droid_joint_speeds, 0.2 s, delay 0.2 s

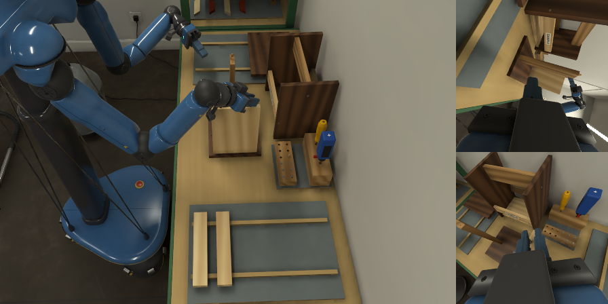R joints -2 26 118 26 -97 -20, 629 -101 305, 63 46 -62, 59 -81 1, 14. L joints 47 2 106 73 -104 14, 457 320 145, 59 -73 -34, 21 -27 94, 0. Torso joints 715. Base. Camera 526 -1026 1278, 1 59 -80, 100 -2 0

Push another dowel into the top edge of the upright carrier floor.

[0.00, -0.08, -0.07, 0.00, 0.13, -0.06, 0.86, -0.01, 0.01, -0.01, 0.00, 0.01, 0.00, 1.00, -0.002, 0.000, 0.000, 0.00]
